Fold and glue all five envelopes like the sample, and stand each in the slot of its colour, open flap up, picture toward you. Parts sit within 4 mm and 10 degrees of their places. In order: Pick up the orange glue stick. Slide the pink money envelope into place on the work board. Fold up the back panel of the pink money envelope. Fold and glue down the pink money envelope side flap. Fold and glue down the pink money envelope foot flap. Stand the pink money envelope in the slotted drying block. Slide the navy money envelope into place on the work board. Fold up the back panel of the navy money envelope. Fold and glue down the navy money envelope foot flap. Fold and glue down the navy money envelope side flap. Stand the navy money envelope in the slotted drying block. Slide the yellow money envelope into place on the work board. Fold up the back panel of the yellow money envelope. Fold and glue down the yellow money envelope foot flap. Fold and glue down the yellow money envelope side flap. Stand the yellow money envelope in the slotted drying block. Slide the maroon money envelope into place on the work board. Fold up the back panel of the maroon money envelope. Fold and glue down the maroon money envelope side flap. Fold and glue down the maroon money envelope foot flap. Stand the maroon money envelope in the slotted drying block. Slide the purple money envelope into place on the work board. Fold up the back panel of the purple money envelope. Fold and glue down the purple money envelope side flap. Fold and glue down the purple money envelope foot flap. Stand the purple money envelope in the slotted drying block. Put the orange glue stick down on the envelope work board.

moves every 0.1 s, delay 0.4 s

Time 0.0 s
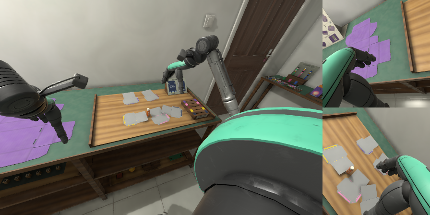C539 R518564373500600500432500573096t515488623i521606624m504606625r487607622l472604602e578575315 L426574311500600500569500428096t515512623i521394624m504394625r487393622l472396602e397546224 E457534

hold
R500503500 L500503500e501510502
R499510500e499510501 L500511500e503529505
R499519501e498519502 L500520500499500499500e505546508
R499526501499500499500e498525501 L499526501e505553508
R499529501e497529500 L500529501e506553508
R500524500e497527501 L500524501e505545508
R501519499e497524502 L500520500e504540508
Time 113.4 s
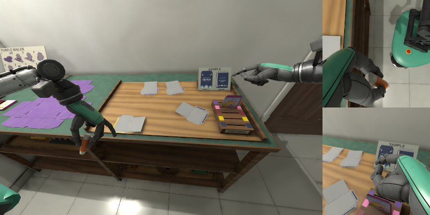C542 R573566349435575511501487599000t533578594i529610621m506540564r490537558l478538554e601570244 L433577300463579451419447476012t515469624i521441627m504442626r480365606l480463555e374530259 E518529

R476516493501499481500
R474523492501499482500
R472528492502498482500
R471535491502498481500
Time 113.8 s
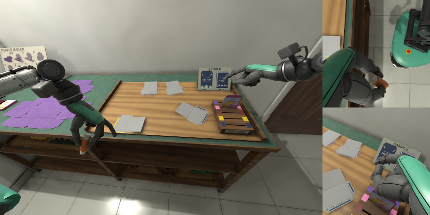C542 R566568346458590512495484599000t533578594i529610621m506540564r490537558l478538554e602569244 L433577300463579451419447476012t515469624i521441627m504442626r480365606l480463555e374530259 E518529

R470538490502499481500
R469540490502499481500e489509505
R471538491502499482500
R482523495501499489500
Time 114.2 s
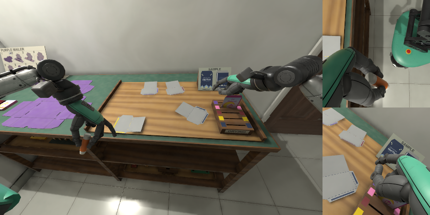C542 R556578343484598514489485598000t533578594i529610621m506540564r490537558l478538554e601570244 L433577300463579451419447476012t515469624i521441627m504442626r480365606l480463555e374530259 E518529

R494508498
hold
R501500499500500500500
hold
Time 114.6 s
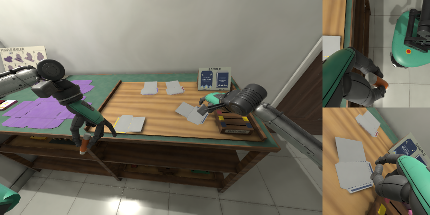C542 R544594340512598516484486598000t533578594i529610621m506540564r490537558l478538554e596575246 L433577300463579451419447476012t515469624i521441627m504442626r480365606l480463555e374530259 E518529

hold
R502511500
R503522500
R503524499
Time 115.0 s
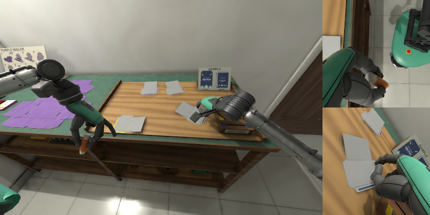C542 R543596339515598517483486598000t533578594i529610621m506540564r490537558l478538554e595575246 L433577300463579451419447476012t515469624i521441627m504442626r480365606l480463555e374530259 E518529

R501518500
R500515500
R499512499 L501500501501501500500
R500506499 L508504509505506502500
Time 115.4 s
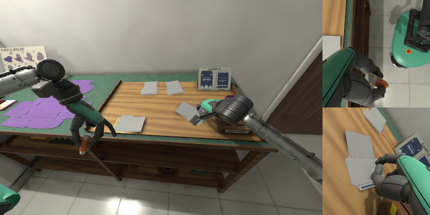C542 R544601339515598516483486598000t533578594i529610621m506540564r490537558l478538554e595577245 L433577300463579451419447476012t515469624i521441627m504442626r480365606l480463555e374530259 E518529

R497503498 L515508517509511504500
R485503494499499503500 L519510521511513504500
R470502488499497505500i501498501 L519510522512513504500
R463502484499496506500 L518510521512514504500
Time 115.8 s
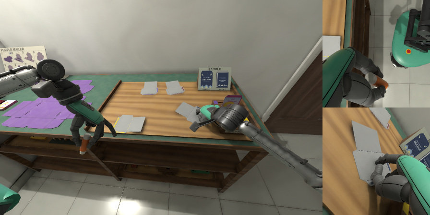C542 R544607339515597517483486598000t533578594i529610621m506540564r490537558l478538554e595579243 L433577300463579451419447476012t515469624i521441627m504442626r480365606l480463555e374530259 E518529

R461502482499497506500i502496502 L518510521512514504500
R461502482499497506500e489507502 L518510521512514504500
R461502483499496506500i502495502 L518510521512514504500
R461502483499496506500 L517511521512513505500
